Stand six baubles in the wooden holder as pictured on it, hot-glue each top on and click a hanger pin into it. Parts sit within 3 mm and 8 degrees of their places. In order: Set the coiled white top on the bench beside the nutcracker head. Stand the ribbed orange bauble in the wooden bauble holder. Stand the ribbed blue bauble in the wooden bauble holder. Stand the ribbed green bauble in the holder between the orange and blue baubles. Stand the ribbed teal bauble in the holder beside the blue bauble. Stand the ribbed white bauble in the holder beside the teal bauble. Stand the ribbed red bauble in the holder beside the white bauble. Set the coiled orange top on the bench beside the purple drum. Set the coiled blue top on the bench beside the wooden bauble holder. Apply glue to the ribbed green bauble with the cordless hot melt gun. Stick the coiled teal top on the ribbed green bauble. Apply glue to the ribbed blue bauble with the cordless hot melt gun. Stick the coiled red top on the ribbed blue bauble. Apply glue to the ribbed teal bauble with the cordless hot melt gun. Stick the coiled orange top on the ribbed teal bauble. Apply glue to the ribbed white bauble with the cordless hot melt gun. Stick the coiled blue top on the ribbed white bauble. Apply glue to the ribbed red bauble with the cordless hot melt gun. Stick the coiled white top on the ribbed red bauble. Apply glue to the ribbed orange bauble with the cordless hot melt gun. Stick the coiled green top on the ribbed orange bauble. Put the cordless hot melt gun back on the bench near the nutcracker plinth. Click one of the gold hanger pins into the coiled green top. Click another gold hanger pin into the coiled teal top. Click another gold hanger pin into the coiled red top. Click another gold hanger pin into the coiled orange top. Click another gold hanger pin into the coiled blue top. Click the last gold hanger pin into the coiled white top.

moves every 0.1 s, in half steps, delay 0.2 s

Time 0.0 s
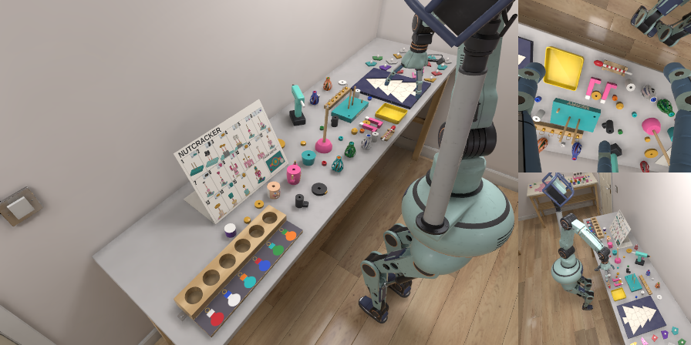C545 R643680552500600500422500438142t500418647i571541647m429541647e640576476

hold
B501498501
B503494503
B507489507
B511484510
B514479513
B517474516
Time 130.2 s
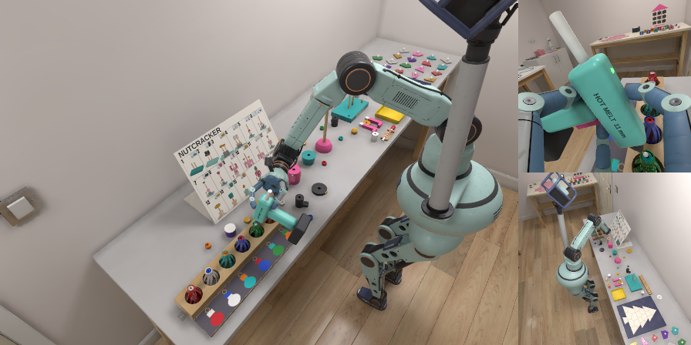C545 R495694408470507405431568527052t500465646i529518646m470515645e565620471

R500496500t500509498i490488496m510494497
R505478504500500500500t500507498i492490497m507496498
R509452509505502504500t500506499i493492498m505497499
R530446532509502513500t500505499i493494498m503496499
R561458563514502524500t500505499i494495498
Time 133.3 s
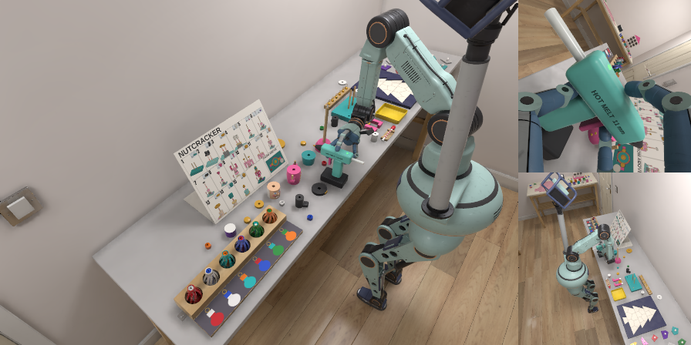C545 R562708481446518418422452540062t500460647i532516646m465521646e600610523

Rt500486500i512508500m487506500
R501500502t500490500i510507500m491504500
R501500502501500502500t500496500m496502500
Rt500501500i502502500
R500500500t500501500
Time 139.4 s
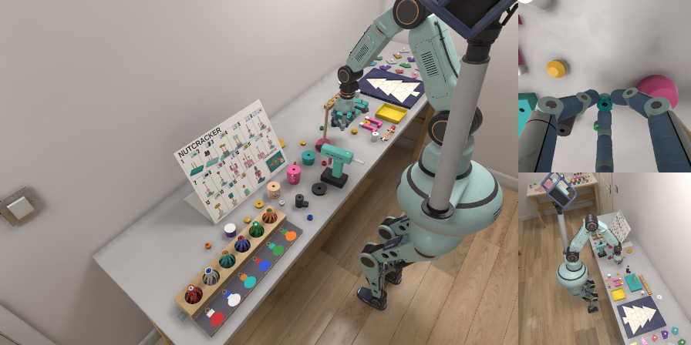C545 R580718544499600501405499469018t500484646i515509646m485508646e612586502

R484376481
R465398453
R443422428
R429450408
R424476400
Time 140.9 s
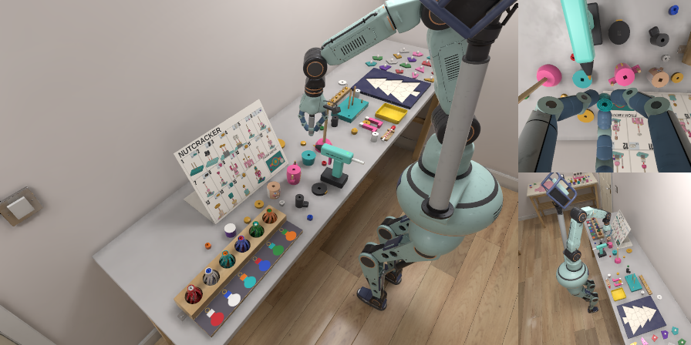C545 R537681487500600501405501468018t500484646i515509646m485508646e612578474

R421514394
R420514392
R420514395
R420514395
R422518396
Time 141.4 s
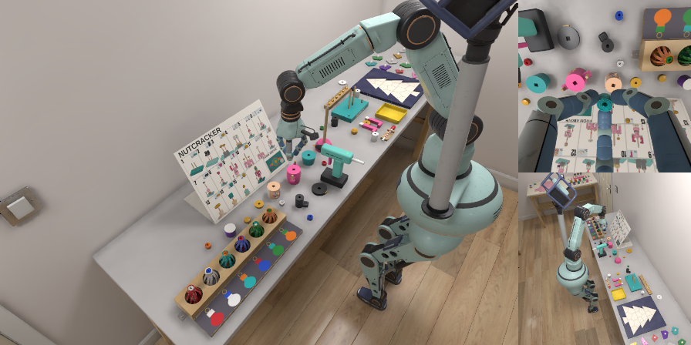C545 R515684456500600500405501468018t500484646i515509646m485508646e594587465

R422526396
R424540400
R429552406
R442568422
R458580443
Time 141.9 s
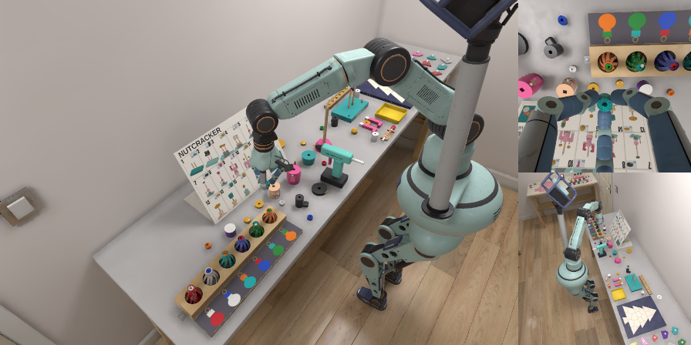C545 R494689428501600500405501468018t500484646i515509646m485508646e575605451

R475574468
R488556486
R496530497
R500512500
hold
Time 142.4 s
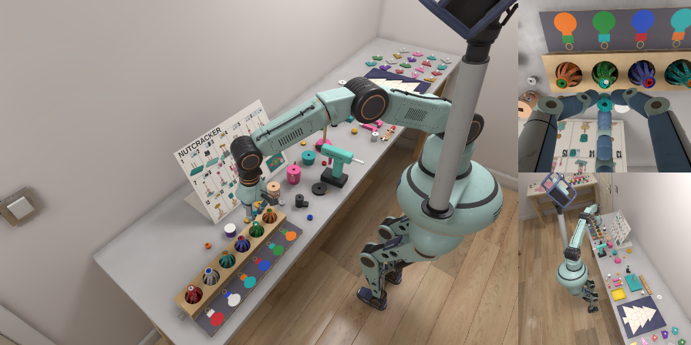C545 R485706414500600500405500468017t500484646i515509646m485508646e565625441

hold
R502520499
R506540499
R504540500
R502528499
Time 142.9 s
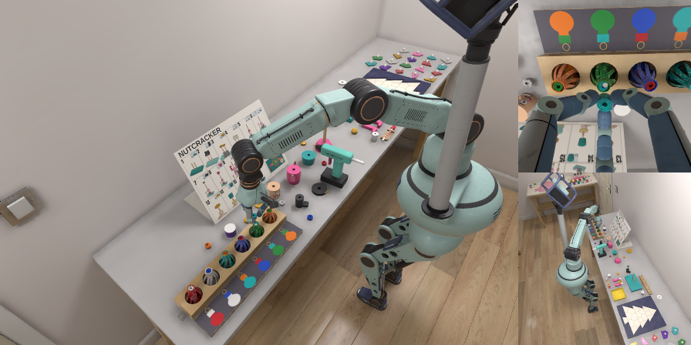C545 R485710414500600500405500468017t500484646i515509646m485508646e564625441

R500516500
hold
hold
hold
hold
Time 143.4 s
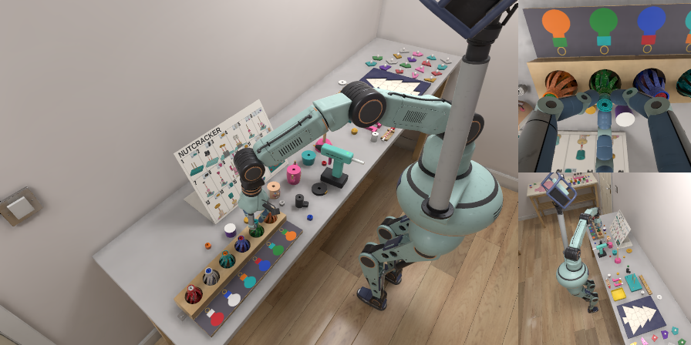C545 R485716414500600500405500468017t500484646i514508646m485508646e564627441

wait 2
R500492500
R500486500
R499488498
hold
R500500500
hold
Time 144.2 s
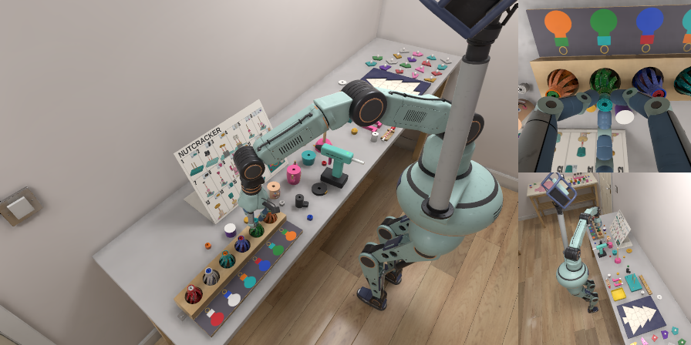C545 R485714414500600500405500468017t500484646i514508646m485508646e564626441

hold
R500504500
R502508499
R502510499
R500508500
hold
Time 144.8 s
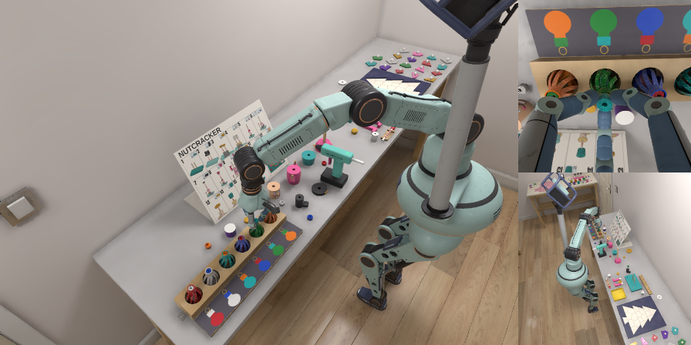C545 R485715414500600500405500468017t500484646i514508646m485508646e564626441

hold
Rt500502500i499498499m502500499
Rt500501500i499499500m501500500
Rt500499500i500501500m499500500
Rt500497500i502502500m498501500
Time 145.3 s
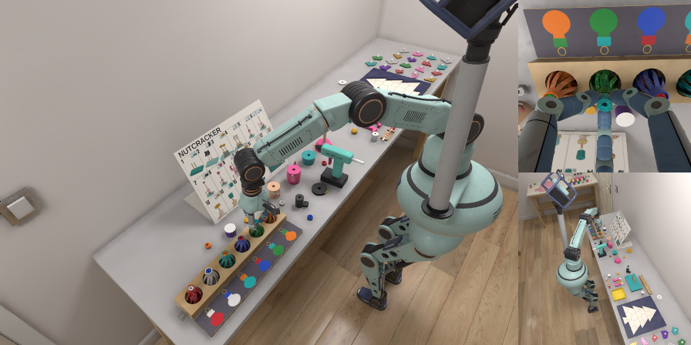C545 R485716414500600500405500468017t500484646i514508646m485508646e564627441

Rt500495500i504502500m496502500
Rt500494500i505503500m495503500
Ri504502500m496502500
hold
hold
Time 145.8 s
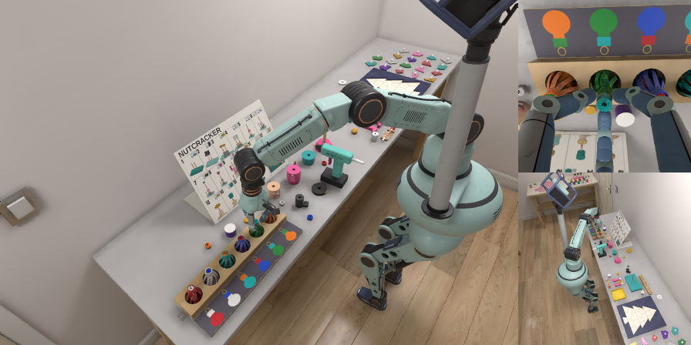C545 R485716414500600500405500468026t500479647i518511647m482510646e564627441

hold
R501468502498500501500t500492500i507504500m493504500
R505434504493502504500t500480500i517510500m483510500
R521408519481504507500t500473500i524514500m476514500
R540402538472506512500
R562410560467508515500
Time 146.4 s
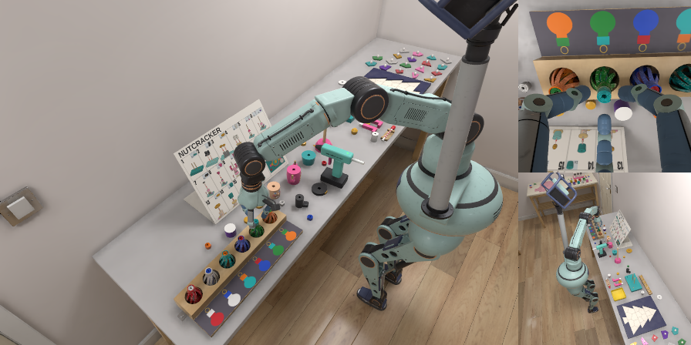C545 R485712414499600499405499468038t500472647i523514647m477513646e566622443

R580432574466508513500
R590452584466508513500
R592468588466508513500
R595480589466508513500
R597486590466508513500
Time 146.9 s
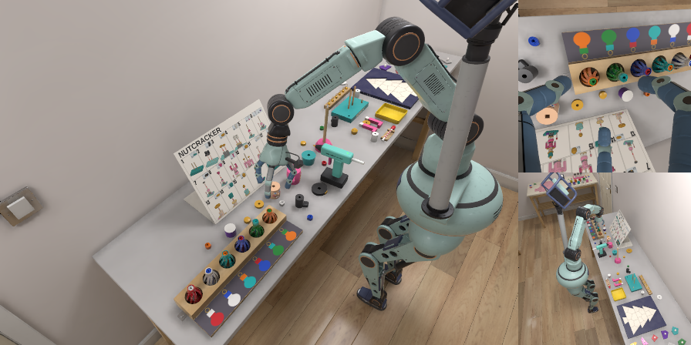C545 R500690427486595472405480477088t500448647i545526647m455526646e588591462

R597488590466508513500
R597490590466508513500
R596490588468508512500
R595490586466506513500
R598492587466506513500
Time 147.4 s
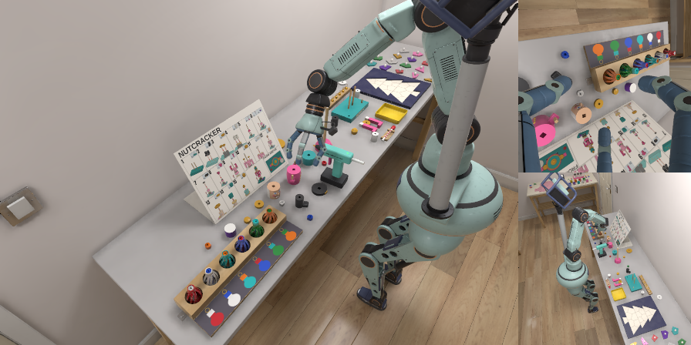C545 R528684454469577444408461497088t500448647i545526647m455526646e611578477

R595496586466506513500
R595506586466506513500
R593520585466506513500
R588544581464506514500
R577570571464506514500
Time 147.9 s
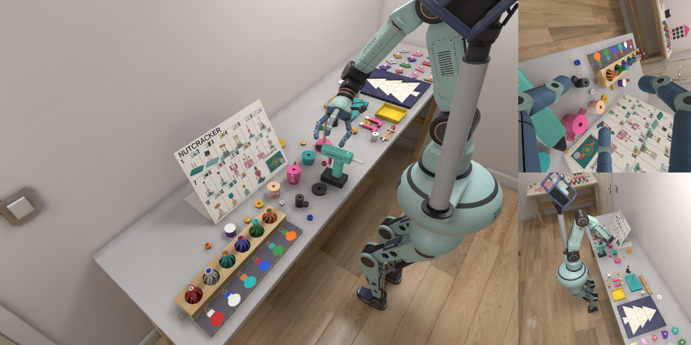C545 R553682478456552427414451517088t500448647i545526647m455526646e618579489

R551592548468506512500
R528600524471504510500
R512586505478502509500
R504562500485502505500
R501534497492502502500
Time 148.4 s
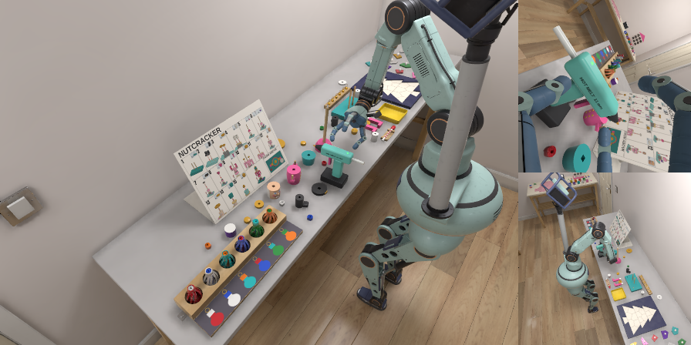C545 R570700493446522419423449538088t500448647i545526647m455526646e611602523

hold
hold
hold
R489502483
R476502467
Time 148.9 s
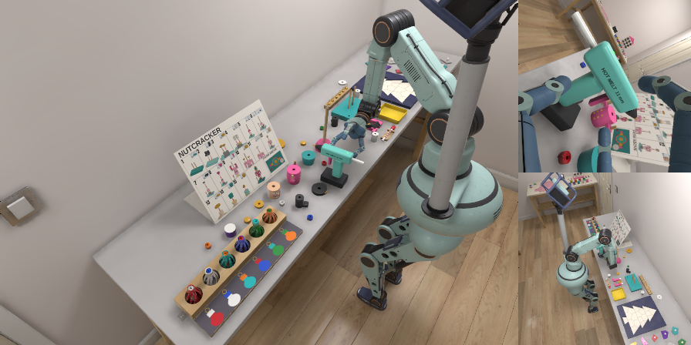C545 R570708493444514418425450543088t500448647i545526647m455526646e607613531

R470500459
R472498458
R477500464
R484500477
R492500488
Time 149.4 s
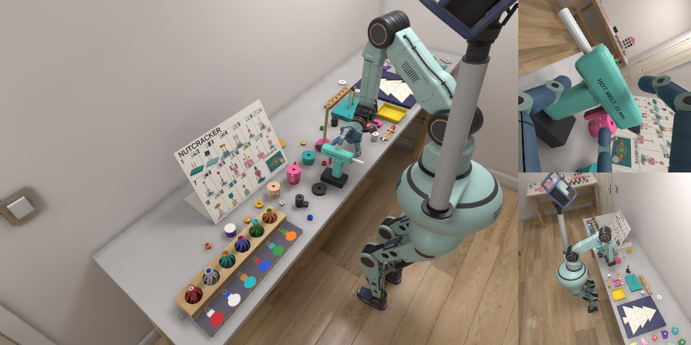C545 R565708486444514418425450543088t500448647i545526647m455526646e602613527

hold
R500500500
hold
Rt500505500i496497500m505498500
hold
Rt500505500i496497500m505498500
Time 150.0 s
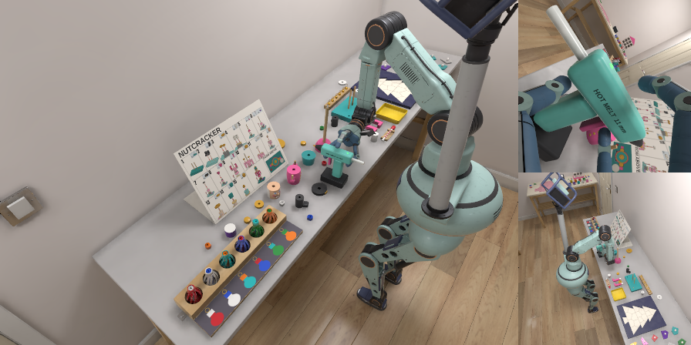C545 R563708481444514418425450543088t500448647i545526647m455526646e599612525

Rt500505500i496498500m504497500
Rt500505500i496498500m504497500
Rt500505500i496498500m504497500
Rt500505500i496498500m504498500
Rt500505500i496498500m504498500
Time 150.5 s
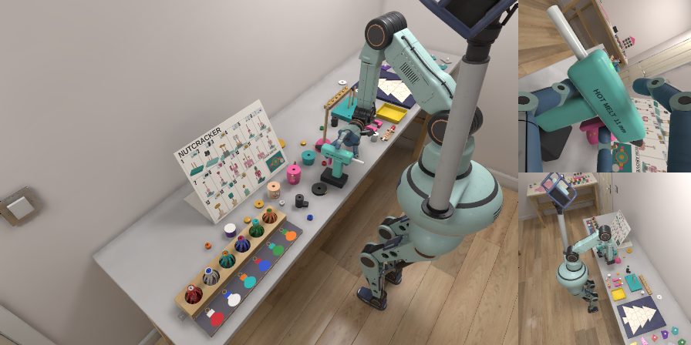C545 R563708481444514418425450543074t500456647i540523647m461522646e599612525

Rt500505500i496498500m500500501
Rt500500499i496498500
Ri496497500
Rt500499500i496497500m500499500
Ri496497500
